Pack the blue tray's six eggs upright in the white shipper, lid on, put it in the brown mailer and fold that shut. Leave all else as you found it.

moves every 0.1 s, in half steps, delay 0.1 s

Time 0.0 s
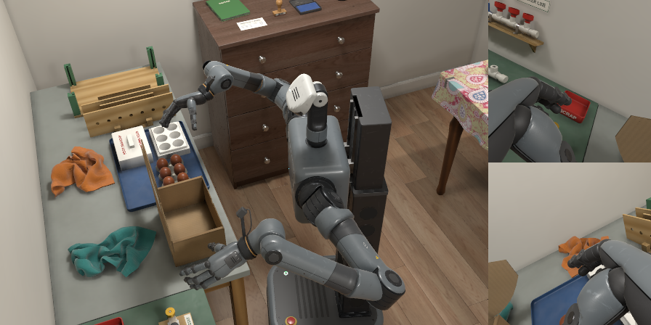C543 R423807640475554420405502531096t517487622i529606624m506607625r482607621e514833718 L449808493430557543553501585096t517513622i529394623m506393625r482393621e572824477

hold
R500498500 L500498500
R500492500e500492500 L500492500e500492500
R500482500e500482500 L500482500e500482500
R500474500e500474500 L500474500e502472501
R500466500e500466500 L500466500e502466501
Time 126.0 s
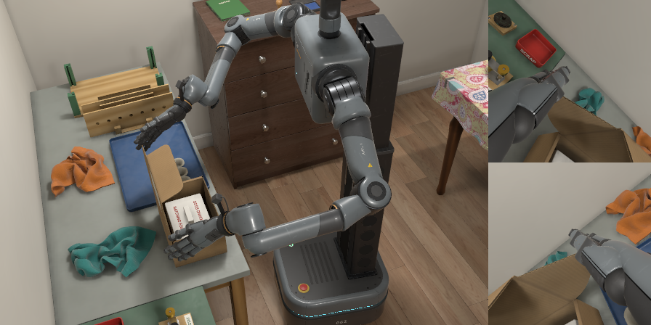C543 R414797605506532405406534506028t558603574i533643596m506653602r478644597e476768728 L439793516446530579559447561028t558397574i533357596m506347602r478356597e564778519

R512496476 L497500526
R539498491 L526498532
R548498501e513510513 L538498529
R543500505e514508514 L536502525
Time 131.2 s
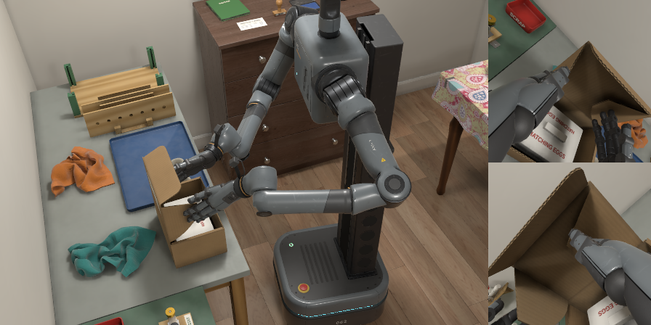C543 R440804561501515401401517501026t558603574i533640600m506652600r478644597e501806687 L451795552446530578559447561028t558397574i533357596m506347601r478359601e580774522

R516496521m500502497
R525490542503500497500m500501500
R533484567505498494500 L500500503
R524478583510498488500
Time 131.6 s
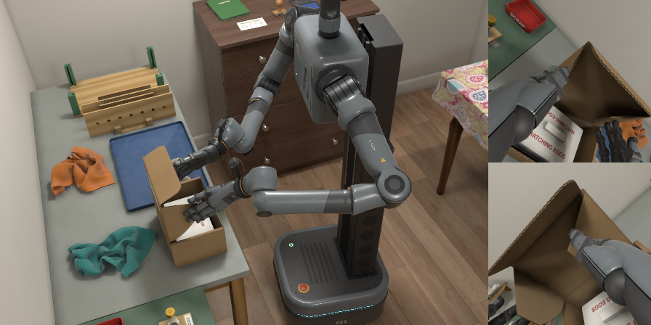C543 R444802568501517401402518502027t558603574i533640600m506654598r478644597e502807693 L451795551446530578559447561028t558397574i533357597m506347601r478359601e580774522

R504476592520500480500m500498504e446450598
R490466593522500477500m500497504e433432595
R485452592518498481500m500498503e448426590
R487438578515494492500m500501500e453420578
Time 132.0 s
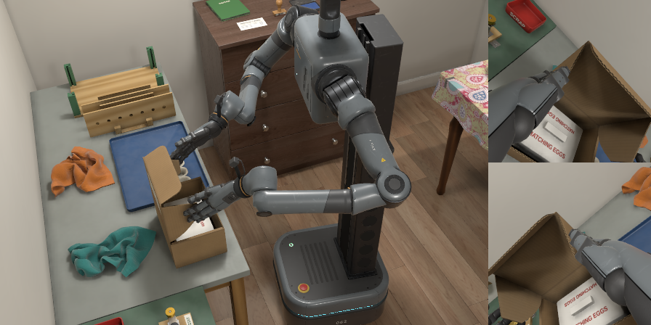C543 R445796588504529404405532505026t558603574i533640600m506651602r478644597e494798713 L451795552446530578559447561028t558397574i533358597m506347601r478359601e580775522

R487430557517486501500m500501499e449410561
R486434532522478508500m500501499e443404541
R485446508522474511500e443408518 Li500501501
R483456496524474512500e445412503 Lr500501500
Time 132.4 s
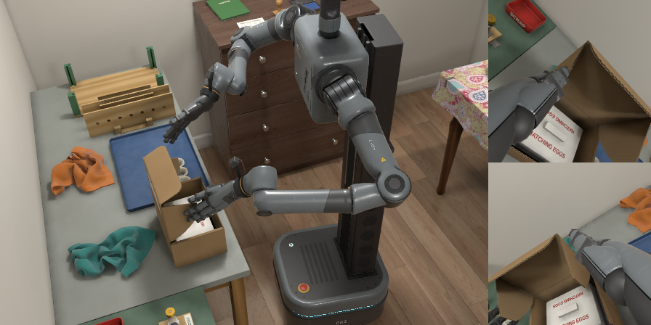C543 R443783599515542410404530498026t558603574i533640600m506652602r478644597e483779727 L451795552446530578559447561028t558397574i533358597m506347601r478359601e580774522

R482458493525474513500 Lr500497496
R485460493525474511500
R485460493525472511500
R483462489525472511500
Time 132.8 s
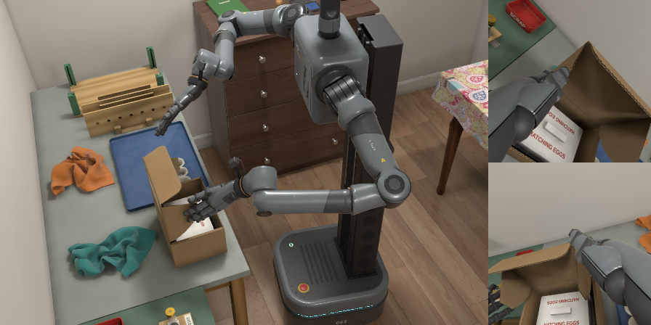C543 R439775597527559424404523483027t558603574i533640600m506653601r478644597e472761726 L451795552446530578559447561028t558397574i533358597m506347601r479359601e580775522

R481466482524474512500
R477476468524474512500 Li500500501
R472486453524474512500
R466496438525474513500
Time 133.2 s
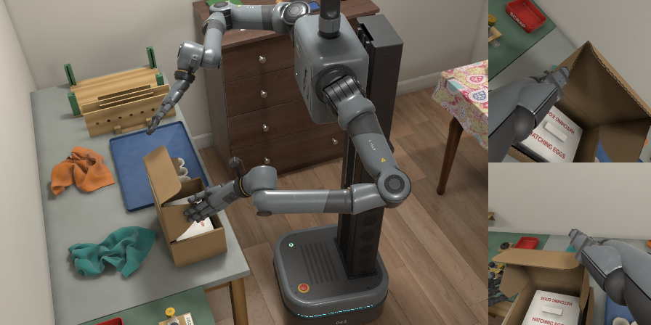C543 R435769593535574443407519467027t558603574i533640600m506653601r478644597e464747718 L451795552446530578559448561029t558397574i533357596m506347601r478359601e580775522

R460506423525474513500 Li500501501
R458512413524474512500
R456514409524474512500
R457514412524476512500
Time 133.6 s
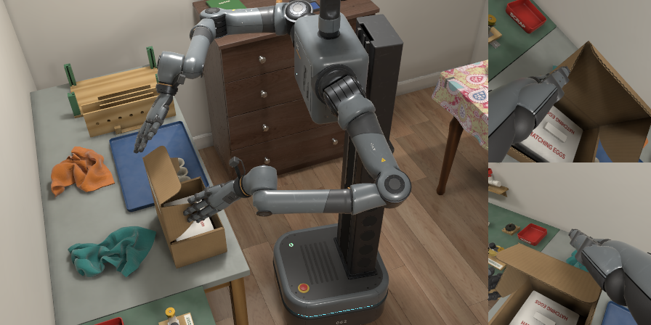C543 R426771576538586466415519451027t558603574i533640600m506653601r478644597e458740694 L451795552445530578559448561028t558397574i533358598m506347601r478359601e580775522

R460514414523478514500
R467512431518480513500 Li500499498
R476508451512486507500 Li500499498
R486506473506494505500 Li500499497r500501500
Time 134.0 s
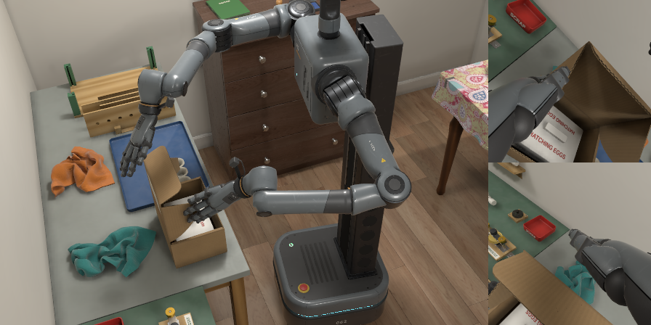C543 R419774559535593487423521440027t558603574i533640600m506653601r478644597e462734664 L451796551445530578559448561027t558397574i533359599m506347601r478359601e580775522

R494504492502498504500 Li500498496r500497496
Li500498496
Li500498496
Li500498495
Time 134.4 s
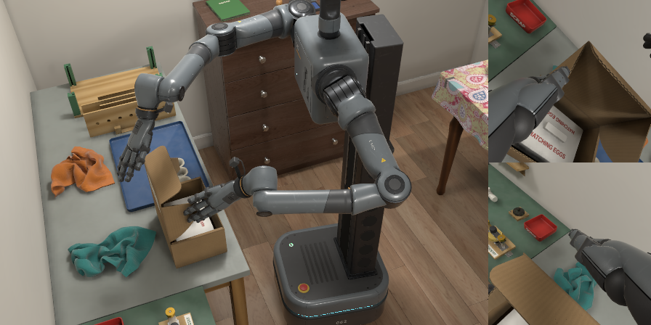C543 R417775557534593489423521439027t558603574i533641600m506653601r478644597e466733656 L451795552446530578559448561028t558397574i533359598m506347601r479359601e580775522

Li500497494
Li500497494
Rt502499501i500502498 Li500499496
Rt518484510i499494506m500495506r500499502 Li500501501m500500499
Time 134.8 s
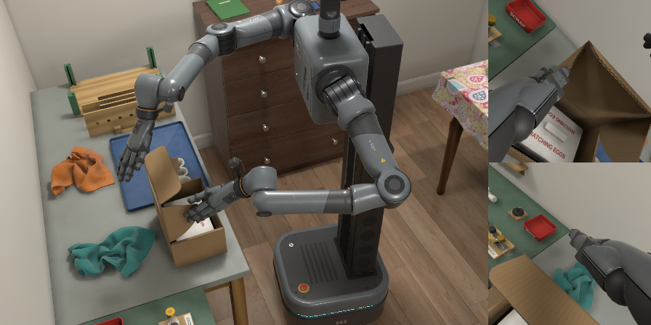C543 R417775557534594489423521439027t558603574i533641599m506653601r478644597e466734656 L451795552446530578559447561029t558397574i534355592m506346601r478359601e580775522

Rt522456528i498482516m500484514r501491509 Li500502503r500501500
Rt504427543i497472521m500468520r502479518 Li500502504m500501501r500498498
Rt462409542i497472518m500466517r503472519 Li500502504r500497497
Rt445424524i498481510m500470509 Li500501502
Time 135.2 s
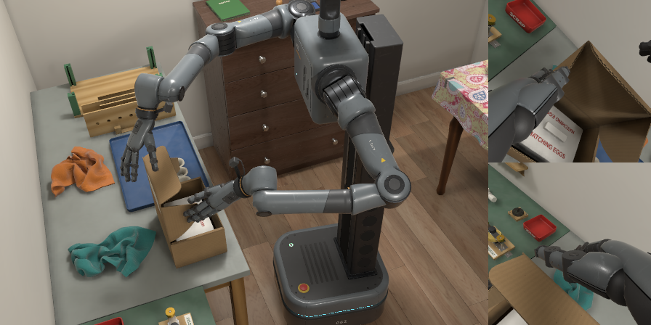C543 R417775557534594489423521439056t576552608i531620617m506630619r480630610e465734656 L451795552446530578559447561029t558397574i533357594m506347601r479359601e580775522

Rt451452506r502483508 Li500501502r500497496
Rt474477497m500492501r501490504 Li500501502r500497496
Rt487491497
Li500502503r500498497
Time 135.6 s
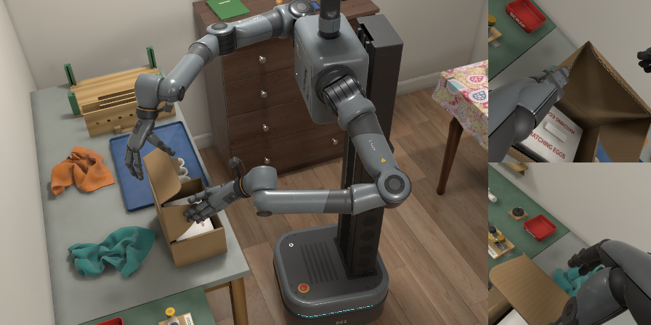C543 R417775557534594489423521439096t521489623i529607623m506607624r482609621e465734656 L451795552446530578559448561029t558397574i533356595m506347601r478357599e580775522

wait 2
Li500501501
Lr500497496
R500500500t500507502i499492501m500496500r500496500
R498502499t500512502i499486501m500491500r501491500
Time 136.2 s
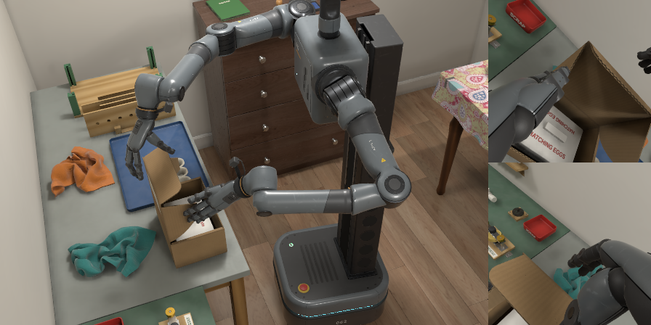C543 R417775557534594489423521439096t517487621i529606623m506607624r482607621e465734656 L451795552446530578559448561028t558397574i533357596m506347601r478358600e580775522

R498506496500498500500t500514502i499485501m500488500r501488500
R497510495i499488500m500488500r501488500 L500500500
R495514493500496500500i499494500m500488500r501488500
R497518495i500497500m500495500r500495500
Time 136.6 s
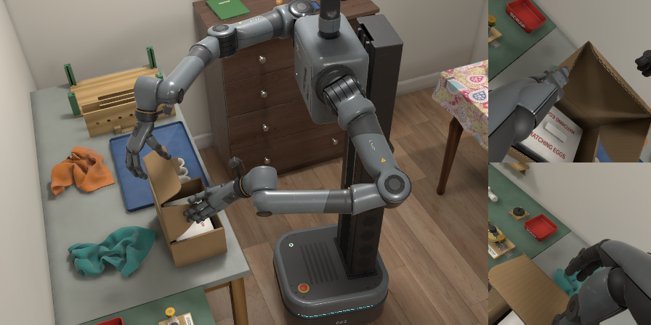C543 R417776556534594490424521438072t517502626i527589625m506593624r483593621e466734654 L451795552446530578559448561028t558397574i533357596m506347601r478357599e580775522

R498520496500498500500t500490498i500499500m500499500r500495500 L500502500500498500500
R498520499t500499500i500496500m500498500r500498500
R499516502t500501499i500499500 Li500502502
R499512502t500508499
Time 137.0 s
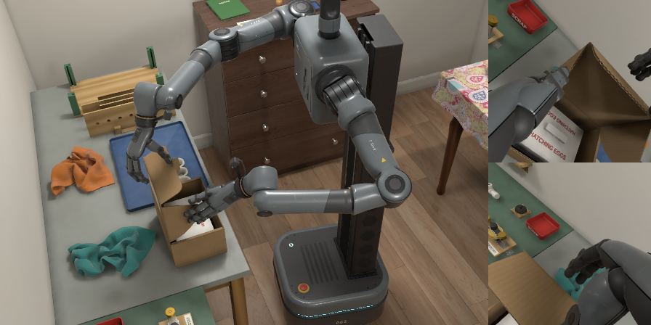C543 R416781555534593490425521437072t517498624i527585625m506589624r484588621e468736652 L451796551445530578558448562028t558397574i533357596m506347601r478357599e580774522

R500512500t500503500i500499500m500498500
R506520502t500511501i500494500m500496500 L500500500i500501501
R509528505t500504500i500501500m500500501 L500500500500500500500
R506532505m500501500e493512515 L500500500500498500500
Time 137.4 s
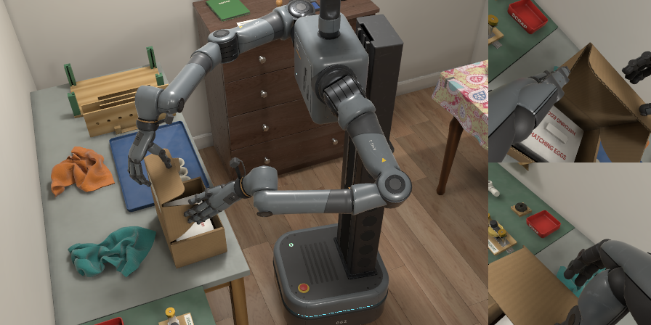C543 R417784556534593490425521437061t517506624i527583625m506585624r484587621e467738653 L451796551445530578558447562028t558397574i533358597m506347601r478357599e580774522

R503534503e496510507
R500532500
R502534501t499500500 L502502501
R518534507501500496500 L507508504i499500500
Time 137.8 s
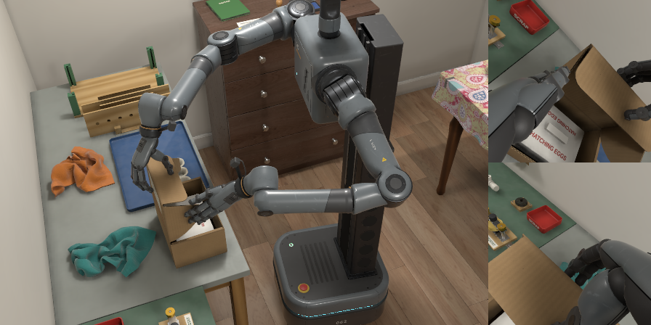C543 R418791556534593490425521437063t517506623i527586625m506587625r484587621e466740654 L451796551444530577558447563028t558397574i533358597m506347601r478357599e581774522

R534534513502500494500 L515518507
R538526516499500504500t499501500 L519522508
R541522516496500515500 L521524510
R540524515492500519500e479510563 L518528510
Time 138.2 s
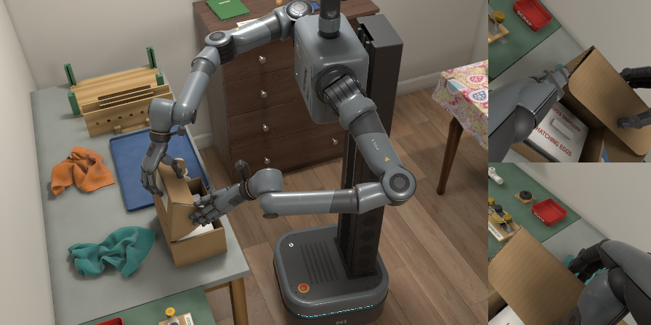C543 R425797559533594490425520437064t517506623i527587625m506587625r484587621e464744661 L455800552444530577558448563028t558397574i533357596m506347601r478357599e584775524

R537526515492500522500 L516526506
R535530514492500522500 L516516493
R534532513492500522500 L520504480
R532536511492498522500t499502500 L531498460
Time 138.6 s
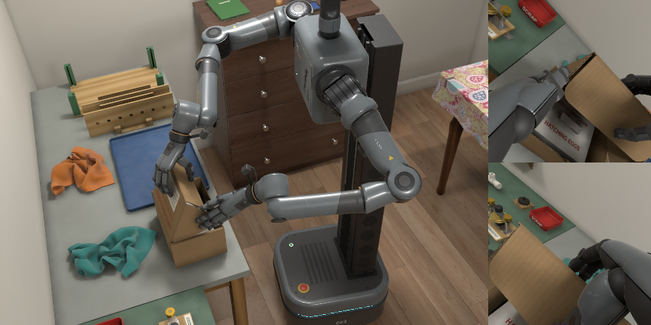C543 R432803561517597484422504437065t517506623i527588624m506587625r484587621e460747673 L459804552444530577558448563028t558397574i533358597m506347602r478357599e588776527

R531536510491498524500 L540496442
R529538512491500524500i500498501 L545490431i500499500
R526540509491500524500i500497501 L544484425
R522542508492500525500 L539484428
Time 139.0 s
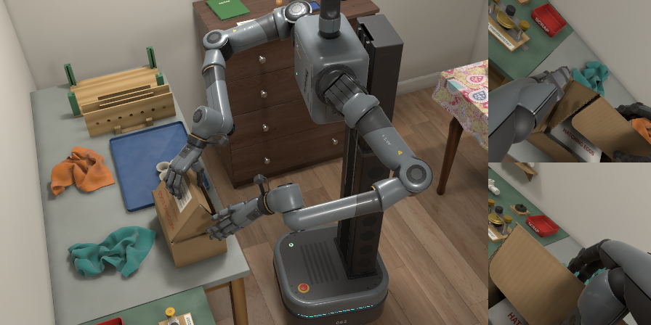C543 R438809564500597477424485437066t517505623i527590625m506587624r484587621e460755680 L468802539444530577558448563028t558397574i533357596m506347602r478357599e596775531

R519542508492500525500t500503500i500495500 L533486436i500500499r500498498
R513538506495498519500t500504500e512536510 L524490452i500501500r500498497
R510532503496498515500i500495500e510526503 L514494470
R506528502495500512500e509522502 L506498487r500498497
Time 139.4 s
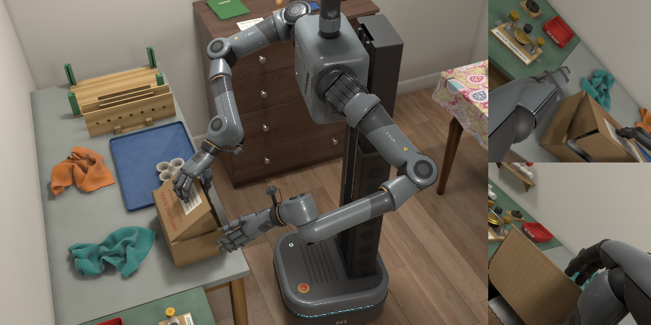C543 R442816565483594472428469438066t517505623i527588625m506587624r484587621e463764683 L475799526444530577558448563028t558397574i533358597m506347602r478357599e600774535

R503524503498500509500t500505500i500495500e509520502 L500500497
R499514502501500506500e504510501
R497508500t500506501
Ri500496501
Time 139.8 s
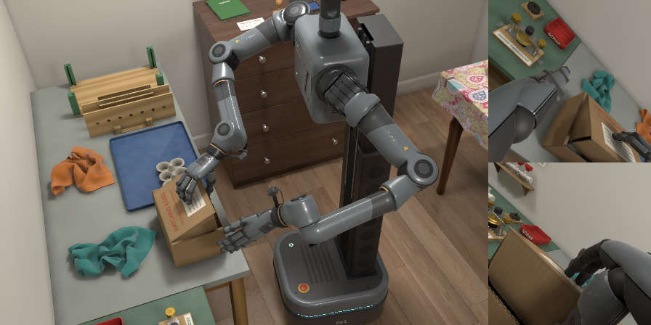C543 R443820565478593470430463439065t517505623i527587624m506587624r484587621e465768684 L476799526444530577558448562028t558397574i533358597m506347602r478357599e600774535

hold
Rt500507500
Rt500503500i500498500r500498500
Rt500506500i500496500m500498500r501494500 L497502497
hold
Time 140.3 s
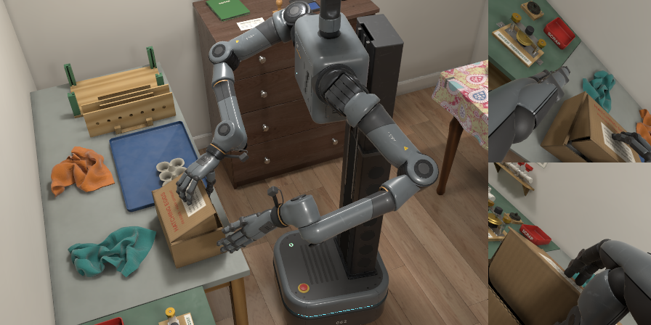C543 R443820565478593470430463439065t517505624i527587625m506587624r484586621e465768684 L476799526444530577558448563028t558397574i533358597m506347602r478357599e600774535

hold
R494504501501500498500i500497500
R494502501502500494500t500503500i500498500r500501500
R494500501503500490500t500499500i500501500m500501500
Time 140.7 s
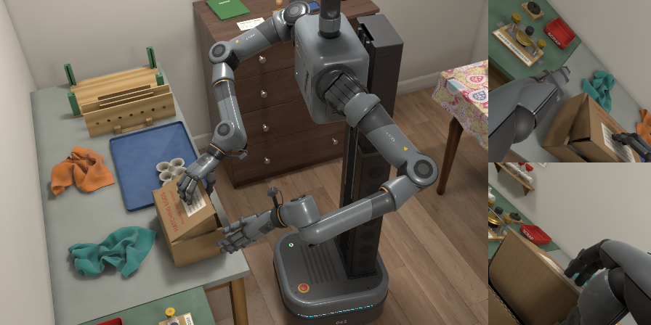C543 R443820565478593470430464439064t517506624i527586625m506586624r484582621e465768684 L475799525444530577558448562028t558397574i533358596m506347602r478357599e600774535

R493498502507500482500r500502500
R492496504511502475500t500498500i500502500m500502500r500503500
R492494504513502472500t499499500i500502500m500502500r500503500
R492494504513500469500
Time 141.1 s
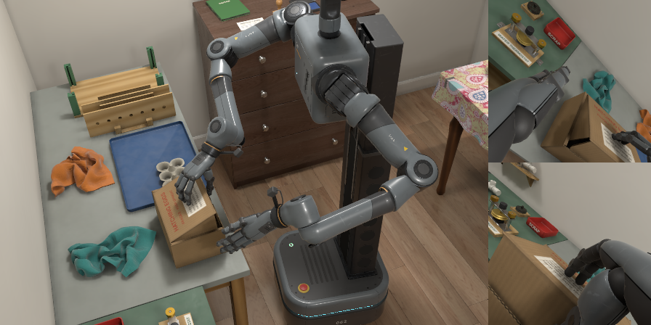C543 R443819565492596475425478437070t518501624i527588625m506589624r484584621e463765684 L475799525444530577558448563028t558397574i533358596m506347602r478357599e600774535

R493494502511500468500t499501500i500501500e487458487
R497496503511500468500r500501500
R500498503512500471500t500501500
R503502503512500473500t500501500
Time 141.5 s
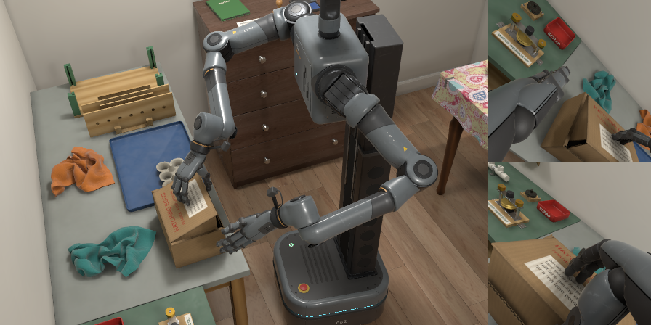C543 R443818566515597483423501436071t517502624i527589625m506591624r484586621e461756681 L475799525444530577558448562028t558397574i533358596m506347602r478357599e600775535

R506512502508500478500
R510520503504500485500m500497500
R510522503502500491500r500498500
R507520501m500499500r500497500
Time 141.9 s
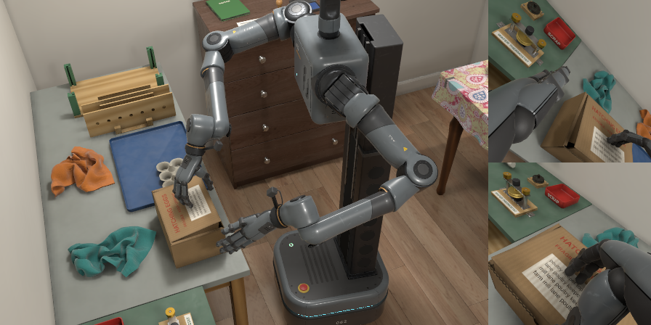C543 R444820567528595488424515436070t517503624i527590625m506589624r484588621e461755678 L475799525444530577558447562028t558397574i533358596m506347602r478357599e600775535

R504518501501502498500m500501500
R502516501r500497500
hold
hold
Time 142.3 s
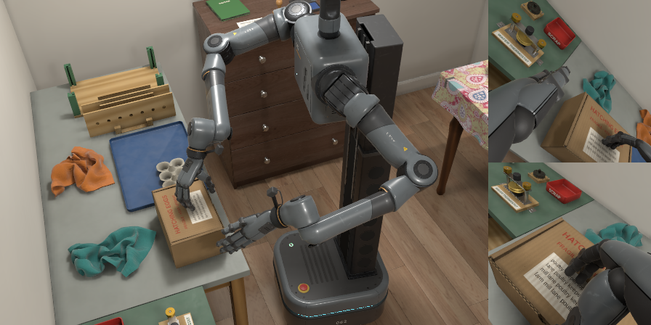C543 R445824567529595489424516437070t517503624i527590625m506589624r484586621e461757678 L475799525444530577558448562028t558397574i533358596m506347602r478357599e600774535

Rr500498501 L499500502
R502502501
R500500500t500499500i500502500m500502500r500501501
R500488500t500493500i501508500m500509500r499512501
R500472500t500487499i501513500m500514500r499517500e495478503
